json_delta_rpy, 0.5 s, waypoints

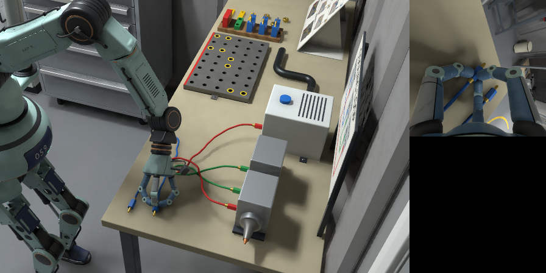R 521 -122 12, 13 -68 -72, -79 -51 34, 11, tips 0 -16 133, 6 4 131, -13 9 133. Base. Camera 839 -858 1053, -18 70 -69, 96 28 4

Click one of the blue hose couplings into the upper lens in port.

{"arm": {"position": {"x": 7.2, "y": 7.6, "z": 73.7}, "rotation": {"roll": -2.9, "pitch": -4.5, "yaw": 8.5}, "grip": 0.00, "thumb": {"thumb_x": 0.0, "thumb_y": 3.4, "thumb_z": -2.3}, "index": {"index_x": -1.0, "index_y": 0.5, "index_z": 0.5}, "middle": {"middle_x": 3.9, "middle_y": -4.0, "middle_z": -3.9}}, "base": {"forward": 0.1, "left": 0.0, "turn_left": 0.0}}
